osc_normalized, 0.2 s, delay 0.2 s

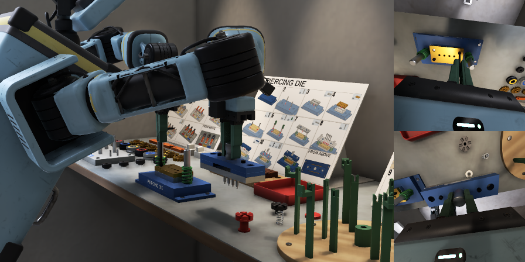R 436 -237 143, 1 0 -100, 8 -100 0, 24. L 403 71 131, 0 0 -100, 6 100 0, 4. Base. Camera -185 -1345 384, 43 89 -15, 90 -44 0

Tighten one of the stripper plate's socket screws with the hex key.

[0.000, 0.000, 0.000, 0.000, 0.000, 0.000, 0.99, 0.000, 0.000, 0.000, 0.001, 0.000, -0.164, 0.99, 0.000, 0.000, 0.000]
